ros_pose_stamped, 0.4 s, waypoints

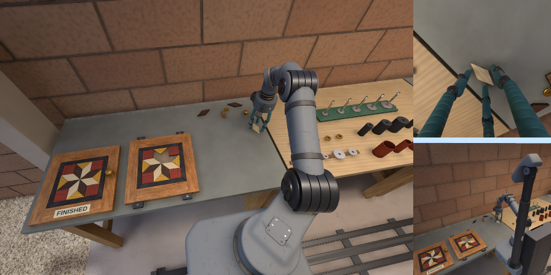R 615 -221 28, -1 1 -100, -8 100 1, 56. Base. Head -10 52. Camera 14 156 768, 61 -11 -79, -17 -99 0
pose: {position: {x: 0.6151, y: -0.2214, z: 0.0281}, orientation: {x: 0.042, y: -0.999, z: -0.005, w: 0.003}}
gripper: {position: 0.0564}
base: {forward: 0.0000, left: 0.0000, turn_left: 0.000}
head: {pan: -0.173, tilt: 0.908}

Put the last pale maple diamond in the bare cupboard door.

pose: {position: {x: 0.6154, y: -0.2209, z: 0.0192}, orientation: {x: 0.038, y: -0.999, z: -0.005, w: 0.002}}
base: {forward: 0.0000, left: 0.0006, turn_left: 0.000}
head: {pan: -0.175, tilt: 0.907}
